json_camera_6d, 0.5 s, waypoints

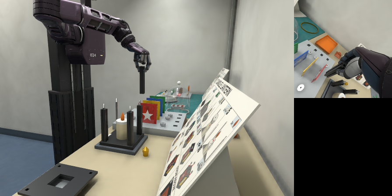R -19 -123 803, 4 97 22, 96 3 -29, 13, tips 13 25 104, 20 51 106, 5 51 105, -9 34 48, -18 34 43. Base. Camera 287, 2 -98 -20
{"arm": {"position": [-0.019, -0.123, 0.803], "rotation": [0.291, -0.223, 0.931, 0.956, 0.030, -0.291], "gripper": 0.013, "thumb": [0.013, 0.025, 0.104], "index": [0.020, 0.051, 0.106], "middle": [0.005, 0.051, 0.105], "ring": [-0.009, 0.034, 0.048], "little": [-0.018, 0.034, 0.043]}, "base": [0.000, 0.000, 0.000]}

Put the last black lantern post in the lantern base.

{"arm": {"position": [-0.113, -0.121, 0.733], "rotation": [0.291, -0.236, 0.927, 0.956, 0.023, -0.294], "gripper": 0.000, "thumb": [0.015, 0.040, 0.099], "index": [0.019, 0.042, 0.103], "middle": [0.005, 0.045, 0.103], "ring": [-0.008, 0.033, 0.048], "little": [-0.018, 0.034, 0.043]}, "base": [0.000, 0.000, -0.001]}
